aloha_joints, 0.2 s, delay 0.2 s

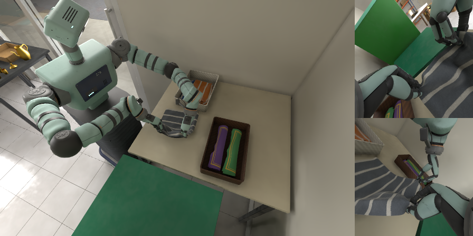R joints 101 38 -88 115 70 -87 119, 484 28 126, 5 2 -100, 96 29 6, 0, tips 13 33 104, 18 45 105, 1 45 105. L joints 71 36 -40 71 107 -83 -12, 621 78 120, 1 -3 -100, -30 95 -3, 0, tips 13 -30 105, 19 -43 106, 5 -42 106. Torso joints 176. Base. Camera 879 -287 838, -39 47 -79, 82 56 -7
[1.247, 0.631, -0.695, 1.248, 1.870, -1.452, -0.210, 0.00, 0.013, -0.030, 0.105, 0.019, -0.043, 0.106, 0.005, -0.042, 0.106, 1.758, 0.660, -1.544, 2.012, 1.230, -1.514, 2.079, 0.00, 0.013, 0.033, 0.104, 0.018, 0.045, 0.105, 0.001, 0.045, 0.105, 0.176, 0.000, 0.000, 0.000]

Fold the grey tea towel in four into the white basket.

[1.264, 0.744, -0.669, 1.375, 1.899, -1.484, -0.101, 0.00, 0.015, -0.055, 0.095, 0.016, -0.027, 0.098, 0.004, -0.032, 0.101, 1.859, 0.642, -1.493, 2.017, 1.315, -1.538, 2.044, 0.00, 0.018, 0.068, 0.082, 0.016, 0.021, 0.091, 0.005, 0.032, 0.098, 0.177, 0.000, 0.000, 0.000]
